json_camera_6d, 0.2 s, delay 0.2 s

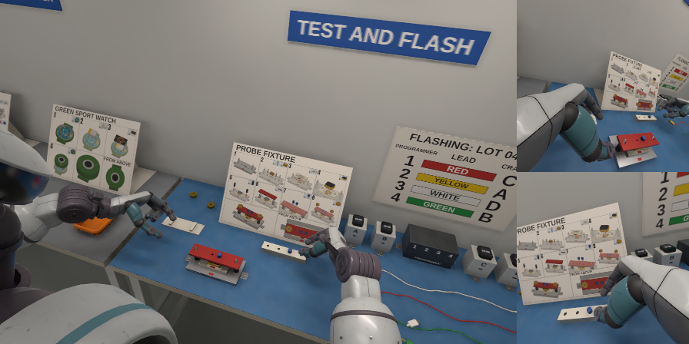R 153 234 996, -61 35 72, 54 -48 69, 13, tips 22 35 153, 23 81 155, 9 54 93. L -292 162 987, 72 67 17, -33 55 -77, 35, tips 22 -20 153, 21 -96 155, 9 -54 93. Camera 858, 4 -80 -59
{"right": {"position": [0.153, 0.234, 0.996], "rotation": [-0.580, -0.809, -0.101, 0.544, -0.476, 0.691], "gripper": 0.013, "thumb": [0.022, 0.035, 0.153], "index": [0.023, 0.081, 0.155], "middle": [0.009, 0.054, 0.093]}, "left": {"position": [-0.292, 0.162, 0.987], "rotation": [0.610, -0.496, -0.618, -0.331, 0.550, -0.767], "gripper": 0.035, "thumb": [0.022, -0.020, 0.153], "index": [0.021, -0.096, 0.155], "middle": [0.009, -0.054, 0.093]}}

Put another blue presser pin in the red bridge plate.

{"right": {"position": [0.125, 0.249, 1.030], "rotation": [-0.574, -0.813, -0.104, 0.551, -0.477, 0.685], "gripper": 0.013, "thumb": [0.022, 0.035, 0.153], "index": [0.023, 0.081, 0.155], "middle": [0.009, 0.054, 0.093]}, "left": {"position": [-0.292, 0.162, 0.987], "rotation": [0.610, -0.496, -0.618, -0.330, 0.550, -0.767], "gripper": 0.035, "thumb": [0.022, -0.020, 0.153], "index": [0.021, -0.095, 0.155], "middle": [0.009, -0.055, 0.092]}}
